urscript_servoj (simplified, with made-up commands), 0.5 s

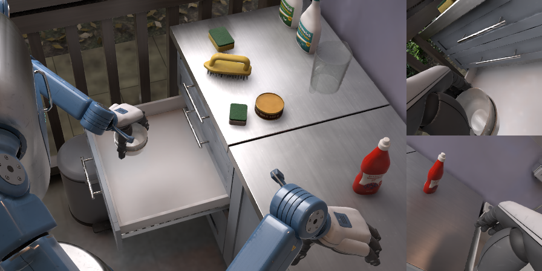R joints 39 55 -23 110 50 -86 30, 740 -417 631, 0 0 -100, 100 0 0, 136, tips 21 -15 175, 30 148 177, 6 149 178, -18 150 173, -40 147 146. L joints -12 46 -40 126 -16 -91 99, 415 332 234, 4 5 -100, -69 -72 -6, 112, tips 20 -1 179, 30 -140 179, 5 -128 178, -18 -132 172, -39 -134 152. Torso joints 445. Camera 268 -925 1748, 20 62 -76, 96 -26 4
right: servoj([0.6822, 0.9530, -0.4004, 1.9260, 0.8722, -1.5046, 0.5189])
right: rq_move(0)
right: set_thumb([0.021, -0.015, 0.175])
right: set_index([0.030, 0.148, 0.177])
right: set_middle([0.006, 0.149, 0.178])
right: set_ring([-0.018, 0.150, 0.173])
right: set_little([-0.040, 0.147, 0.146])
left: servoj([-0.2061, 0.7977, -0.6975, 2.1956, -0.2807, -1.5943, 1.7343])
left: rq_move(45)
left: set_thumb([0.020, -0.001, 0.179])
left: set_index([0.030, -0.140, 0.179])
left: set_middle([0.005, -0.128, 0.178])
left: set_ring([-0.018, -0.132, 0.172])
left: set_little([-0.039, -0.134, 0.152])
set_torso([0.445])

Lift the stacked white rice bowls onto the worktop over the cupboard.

right: servoj([0.6812, 0.9537, -0.3996, 1.9270, 0.8726, -1.5042, 0.5194])
left: servoj([-0.0517, 0.8488, -0.6704, 2.3995, -0.1140, -1.7112, 1.5001])
left: rq_move(73)
left: set_thumb([0.020, -0.024, 0.181])
left: set_index([0.028, -0.125, 0.182])
left: set_middle([0.006, -0.114, 0.176])
